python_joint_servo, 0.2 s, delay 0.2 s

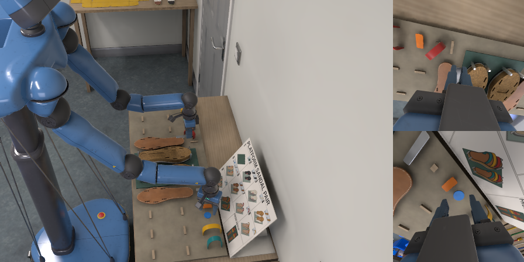R joints 8 34 53 0 -87 -68, 625 -288 60, 0 0 -100, 87 -49 0, 52. L joints -9 27 72 0 -99 10, 593 130 102, 1 0 -100, 2 -100 0, 13. Torso joints 771. Base. Camera 378 -1263 1526, 13 70 -70, 99 -14 4
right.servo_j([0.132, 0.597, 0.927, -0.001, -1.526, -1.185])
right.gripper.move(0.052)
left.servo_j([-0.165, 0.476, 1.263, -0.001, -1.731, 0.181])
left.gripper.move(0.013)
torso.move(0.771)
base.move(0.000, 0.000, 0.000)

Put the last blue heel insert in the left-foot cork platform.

right.servo_j([0.132, 0.597, 0.929, -0.001, -1.526, -1.185])
left.servo_j([-0.304, 0.246, 1.618, -0.003, -1.865, 0.310])
left.gripper.move(0.000)
